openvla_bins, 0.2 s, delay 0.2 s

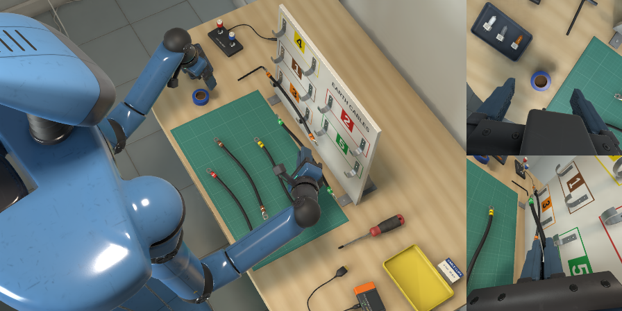R 191 -4 1853, 7 -64 77, 46 -66 -59, 8. L -102 -237 2068, 21 32 92, 77 53 -36, 94. Base. Camera 2544, -2 -50 -86

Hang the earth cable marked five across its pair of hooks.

136 130 119 133 137 122 0 128 128 128 128 128 128 255 128 128 128
